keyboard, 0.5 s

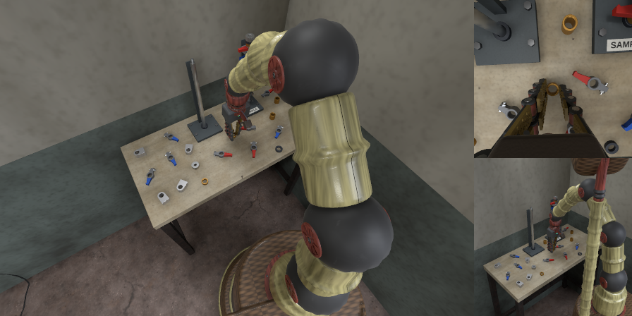R -11 746 578, -6 99 9, 86 1 51, 23. Base. Camera 1501, 0 85 52, 100 0 0

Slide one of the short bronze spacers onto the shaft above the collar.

> a29 r115 s11 x9
